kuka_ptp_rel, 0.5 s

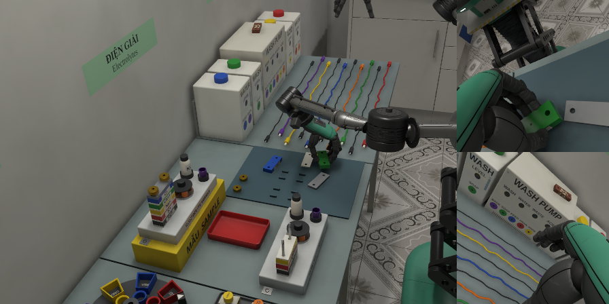R joints 130 62 -75 96 -93 97 -147, 518 -298 339, 0 0 -100, 100 0 0, 96, tips 15 -12 123, 21 106 124, 4 106 125, -13 107 122, -28 104 102. L joints 108 27 -103 61 126 -111 -127, 522 169 45, -2 6 -100, 97 25 0, 25, tips 16 -27 124, 21 -67 125, 4 -66 125, -13 -65 122, -28 -64 109. Torso joints 183. Base. Camera 292 1412 929, 34 -76 -56, -93 -35 -8

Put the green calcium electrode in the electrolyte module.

R: PTP_REL {A1 -0.30, A2 0.19, A3 -0.12, A4 0.10, A5 -0.04, A6 -0.29, A7 -0.07}
L: PTP_REL {A1 3.68, A2 18.01, A3 1.18, A4 3.88, A5 6.06, A6 6.25, A7 20.66}
L: GRIP(9.8)
SET_torso({t1 1.4})
